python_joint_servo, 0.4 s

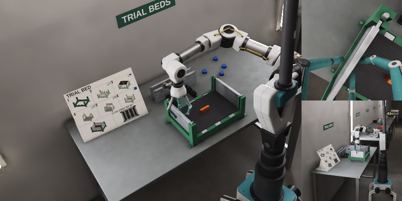R joints 111 -10 -97 74 -72 84 1, 419 261 139, 1 3 -100, -15 -99 -3, 35, tips 0 -27 198, 19 12 198, -19 12 198. Torso joints 307. Base. Camera -549 1071 1368, 63 -42 -66, -65 -75 -14
arm.servo_j([1.932, -0.171, -1.687, 1.293, -1.253, 1.461, 0.018])
arm.gripper.move(0.035)
arm.move_thumb(0.000, -0.027, 0.198)
arm.move_index(0.019, 0.012, 0.198)
arm.move_middle(-0.019, 0.012, 0.198)
torso.move(0.307)
base.move(0.000, 0.000, 0.000)

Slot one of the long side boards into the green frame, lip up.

arm.servo_j([2.011, -0.110, -1.618, 1.310, -1.248, 1.511, -0.102])
arm.gripper.move(0.050)
arm.move_thumb(0.000, -0.031, 0.199)
arm.move_index(0.028, 0.015, 0.200)
arm.move_middle(-0.027, 0.016, 0.199)
